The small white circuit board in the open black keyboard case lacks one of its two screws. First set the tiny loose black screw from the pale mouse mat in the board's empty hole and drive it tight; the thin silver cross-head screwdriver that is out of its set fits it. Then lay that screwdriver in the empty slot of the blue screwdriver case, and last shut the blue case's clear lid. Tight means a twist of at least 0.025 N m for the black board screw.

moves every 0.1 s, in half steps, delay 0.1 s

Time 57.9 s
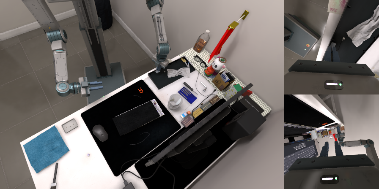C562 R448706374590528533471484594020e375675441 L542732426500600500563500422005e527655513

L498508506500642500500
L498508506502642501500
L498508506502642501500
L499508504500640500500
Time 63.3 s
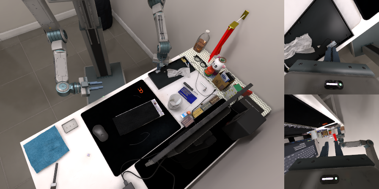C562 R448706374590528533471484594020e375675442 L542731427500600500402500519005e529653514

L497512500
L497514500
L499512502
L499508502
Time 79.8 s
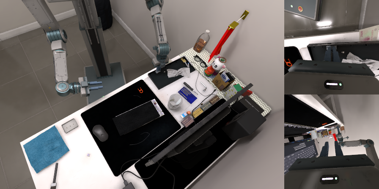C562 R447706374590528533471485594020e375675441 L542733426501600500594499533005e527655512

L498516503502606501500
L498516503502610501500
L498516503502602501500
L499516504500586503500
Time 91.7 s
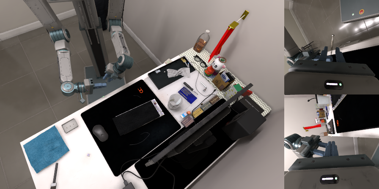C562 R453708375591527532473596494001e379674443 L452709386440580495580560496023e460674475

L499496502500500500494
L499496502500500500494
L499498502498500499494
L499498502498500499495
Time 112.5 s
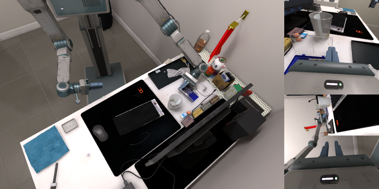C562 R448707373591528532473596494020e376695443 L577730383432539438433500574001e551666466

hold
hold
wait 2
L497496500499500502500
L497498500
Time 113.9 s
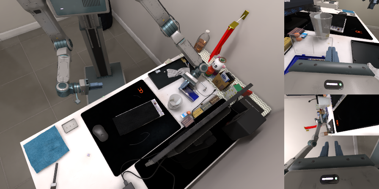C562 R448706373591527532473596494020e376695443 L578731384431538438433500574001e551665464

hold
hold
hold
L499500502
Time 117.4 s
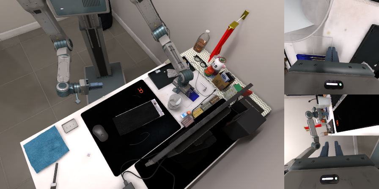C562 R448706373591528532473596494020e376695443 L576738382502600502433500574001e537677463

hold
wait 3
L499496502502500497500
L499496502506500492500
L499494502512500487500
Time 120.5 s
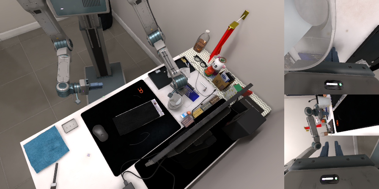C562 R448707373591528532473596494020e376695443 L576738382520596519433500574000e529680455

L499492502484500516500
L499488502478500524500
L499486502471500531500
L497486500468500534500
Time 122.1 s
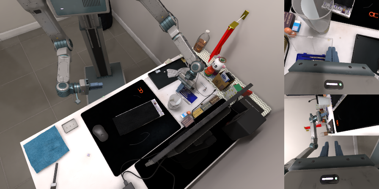C562 R448706373591528532473596494020e376695443 L573731380454579459433500574000e550667477

L496492499467500536500
L496492499467500536500
L496492499467500536500
L497494498467500536500
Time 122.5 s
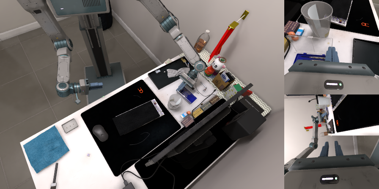C562 R448706373591528532473596494020e376695443 L573730380440559446433500574000e550667474

L498494499467500536500
L497494500468500534500
L497496500476500527500
L496496502482500519500
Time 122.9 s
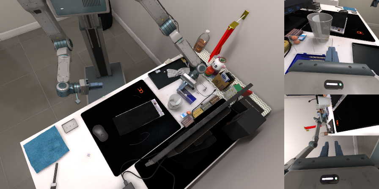C562 R448706373591528532473596494020e376695443 L574730380431536437433500574000e549667463

hold
hold
hold
hold
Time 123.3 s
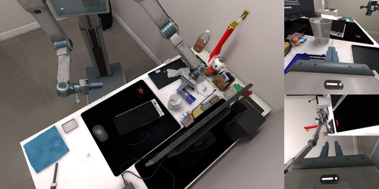C562 R448706373591528532473596494020e376695443 L573730380429527435432500574000e549667460

hold
L497498500500500500512
hold
hold
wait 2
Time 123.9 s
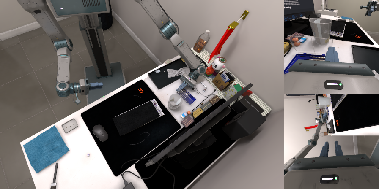C562 R448707373591528532473596494020e376695443 L573730380429527435433500574012e549667459

hold
hold
hold
L501494506501500498500
L504492508502500497500
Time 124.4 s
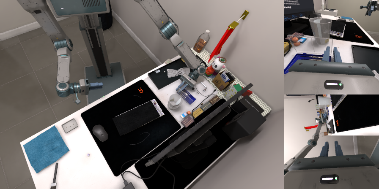C562 R448706373591528532473596494020e376695443 L573730380429527435433500574012e549667459

L511486513509500491500
L514478515512500487500
L515472513521500478500
L510466510525500471500
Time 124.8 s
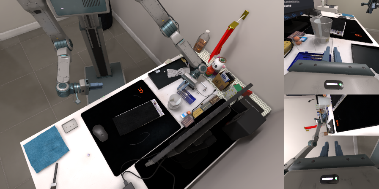C562 R448707373591528532473596494020e376695443 L576728382431536437433500574012e550666467

L507462505529500467500
L504462501530500465500
L504462501533500464500
L506464499533500464503
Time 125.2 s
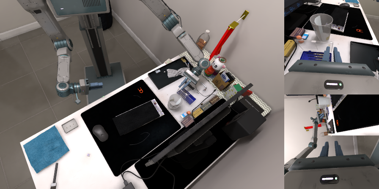C562 R448706373591527532473596494020e376695443 L577722382440559446433500574012e554662478

L503466495534500463500
L498472489532500462496
L496474485532498462500
L494478484531498463495
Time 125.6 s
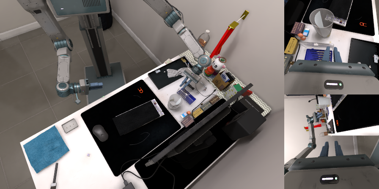C562 R448706373591528532473596494020e376695443 L578718381455579459433500574015e556660480

L493478483533500464500
L491480481533500464491
L488486479534500463500
L484492474534500463495
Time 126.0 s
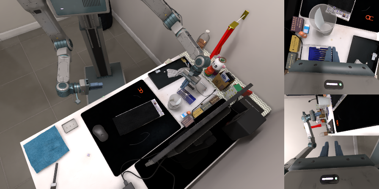C562 R448706373591528532473596494020e376695443 L576715378472593475433500574002e554663474

L482498470534500463500
L480502469533500464500
L483510473528500468500
L489520477523500475500
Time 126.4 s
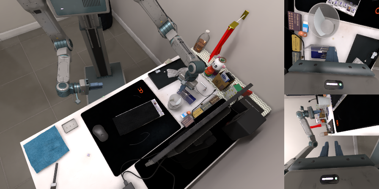C562 R448707373591528532473596494020e376695443 L574716372491599492433500574000e545670460

L499530487516498482500
L509532494509500487500
L524526507
L537516514502500497500
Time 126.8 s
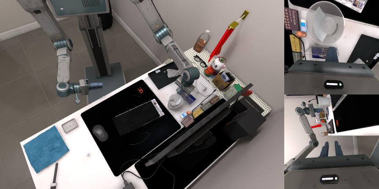C562 R448707373591528532473596494020e376695443 L575721371499600500433500574000e540673454

L546508521
L550504523
L553506523
L554510521
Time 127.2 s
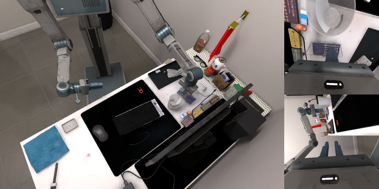C562 R448706373591528532473596494020e376695443 L583723374500600500432500574000e543671455

L553514518
L552514517
L543510516
L529506511
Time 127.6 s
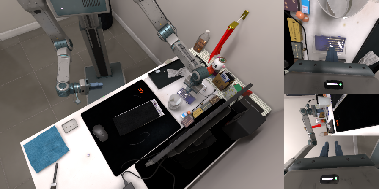C562 R448707373591528532473596494020e376695443 L592726377500600500432500574000e546668455

L515502506
hold
hold
hold
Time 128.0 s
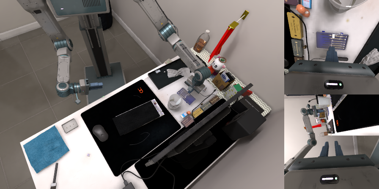C562 R448707373591528532473596494020e376695443 L594727377500600500432500574000e547667455

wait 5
L498500503
L501506506
L503518510
L506528512
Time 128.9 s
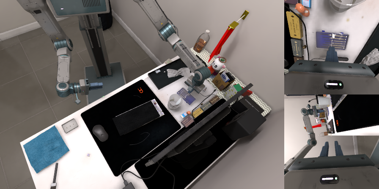C562 R448706373591528532473596494020e376695443 L594728378500600500432500574000e547667455

L505532511
L504532508
L502526504
L500520503
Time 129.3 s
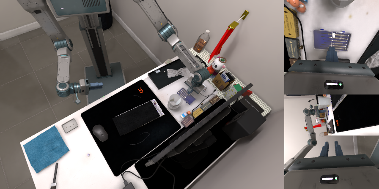C562 R448706373591528532473596494020e376695443 L595734379500600500432500574000e546668455

L499516502
L496518502
L496524502
L496528502
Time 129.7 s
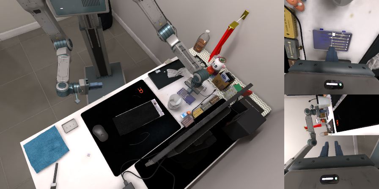C562 R447706373591527532473596494020e376694443 L595735379501600500433501574000e546668454

L496528502
L496528502
hold
hold
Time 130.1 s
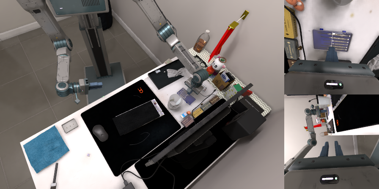C562 R447706373591527532473596493020e376694443 L595735379501600500433501574000e545668453

hold
L496524502
L496518502
L496506502
L496492502502500501510
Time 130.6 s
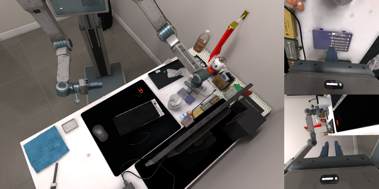C562 R447706373591527532473596494020e376695443 L595735379500600500433500574000e546668453

L495476504500500500507
L488456506500500500520
L477432515
L462414522500500500533
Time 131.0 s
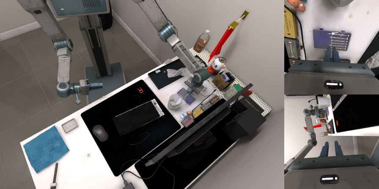C562 R448707373591528532473596494020e376695443 L594730380500600500433500574010e547668457

L453406528
L449402530500502500540
L449404530500502500540
L450410528499500502540
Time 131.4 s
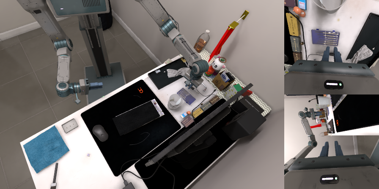C562 R448706373591527532473596494020e376695443 L587715384501600500433501574035e551666467

L459430523499500502525
L471450516
L483472510502500501500
hold
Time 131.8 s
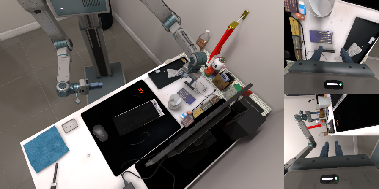C562 R448706373591527532473596494020e376695443 L582706387500600499433501574060e554663473

hold
hold
hold
hold
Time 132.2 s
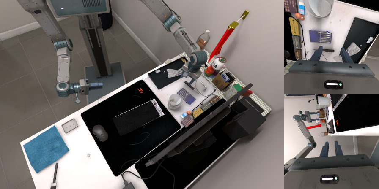C562 R448706373591528532473596494020e376695443 L582706387500600500433500574060e554663473

hold
hold
hold
hold
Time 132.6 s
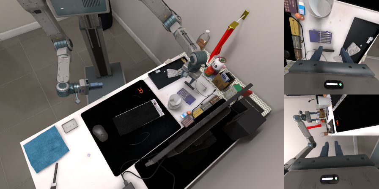C562 R448706373591528532473596494020e376695443 L582706387500600500433500574060e554663473

hold
hold
hold
hold
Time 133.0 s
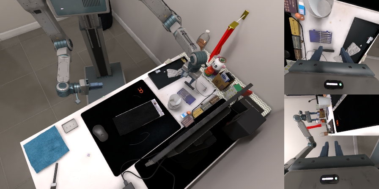C562 R448706373591528532473596494020e376695443 L582706387500600500433500574060e554663473

done
